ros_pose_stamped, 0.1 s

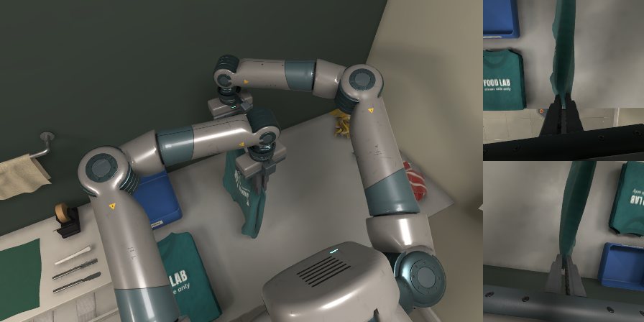R 681 -117 384, 0 0 -100, 2 100 0, 8. L 454 -102 385, 0 0 -100, 13 -99 0, 8. Base. Camera 50 120 1119, 56 -23 -79, -43 -90 -4
right_pose: {position: {x: 0.6807, y: -0.1168, z: 0.3844}, orientation: {x: 0.008, y: 1.000, z: -0.001, w: 0.001}}
right_gripper: {position: 0.0078}
left_pose: {position: {x: 0.4544, y: -0.1022, z: 0.3846}, orientation: {x: -0.998, y: -0.063, z: 0.000, w: 0.001}}
left_gripper: {position: 0.0084}
base: {forward: 0.0000, left: 0.0000, turn_left: 0.000}

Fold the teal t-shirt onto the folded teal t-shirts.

right_pose: {position: {x: 0.6806, y: -0.1168, z: 0.4103}, orientation: {x: 0.008, y: 1.000, z: -0.001, w: 0.002}}
right_gripper: {position: 0.0068}
left_pose: {position: {x: 0.4542, y: -0.1022, z: 0.4107}, orientation: {x: -0.998, y: -0.063, z: 0.000, w: 0.001}}
left_gripper: {position: 0.0068}
base: {forward: 0.0000, left: -0.0001, turn_left: 0.000}
